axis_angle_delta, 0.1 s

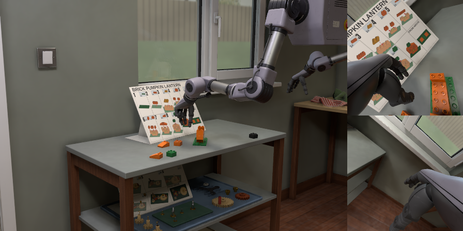R 365 -428 198, 0 0 -100, 100 0 0, 96, tips 15 -12 123, 26 105 124, 5 106 125, -16 106 122, -40 102 103. L 475 352 91, 0 -1 -100, -97 23 0, 42, tips 15 -18 124, 23 -75 125, 5 -76 125, -11 -40 66, -27 -38 59. Base. Camera -910 1601 477, 75 -63 -18, -64 -77 0

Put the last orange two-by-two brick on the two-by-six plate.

right position: 0.0 0.0 0.0
left position: -0.1 2.1 -0.7; rotation: 0.04 -0.03 1.00 10.0; gripper: 4.2; thumb: 0.0 0.0 0.0; index: 0.0 0.0 0.0; middle: 0.0 0.0 0.0; ring: 0.0 0.0 0.0; little: 0.0 0.0 0.0
base: 0.0 0.0 0.0
